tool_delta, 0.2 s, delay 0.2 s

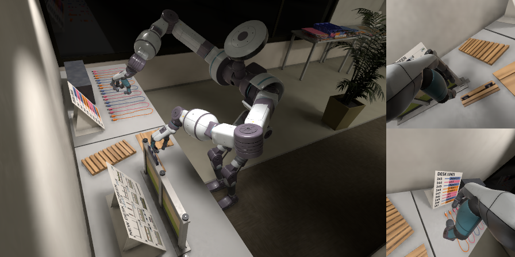R -390 794 1302, 0 100 0, -91 0 41, 24, tips 24 27 134, 25 89 135, 9 54 92. L -116 964 992, 0 100 0, 89 0 46, 18, tips 21 -39 153, 34 -77 155, 9 -77 154. Base. Camera 1150, 5 63 78, 100 -8 0

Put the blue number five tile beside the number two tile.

R499501501500500500501t500500500i500500500m500500500 L501500578500500500500t500501500i500500499m500500500 B500500500
